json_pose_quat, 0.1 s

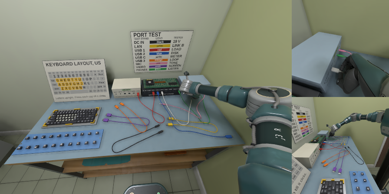R 669 -395 35, 50 -4 -86, -9 -100 -1, 0, tips 16 38 106, 18 57 108, 6 44 75, -10 40 66, -22 39 59. Base. Head -4 45. Camera 133 -10 565, 70 -5 -71, -7 -100 0
{"arm": {"position": [0.669, -0.395, 0.035], "rotation": [0.009, 0.965, -0.042, 0.260], "gripper": 0.000, "thumb": [0.016, 0.038, 0.106], "index": [0.018, 0.057, 0.108], "middle": [0.006, 0.044, 0.075], "ring": [-0.010, 0.040, 0.066], "little": [-0.022, 0.039, 0.059]}, "base": [0.000, 0.000, 0.000], "head": [-0.070, 0.786]}

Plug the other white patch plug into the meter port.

{"arm": {"position": [0.674, -0.395, 0.036], "rotation": [0.010, 0.964, -0.048, 0.260], "thumb": [0.018, 0.038, 0.106], "index": [0.018, 0.056, 0.108], "little": [-0.021, 0.039, 0.059]}}
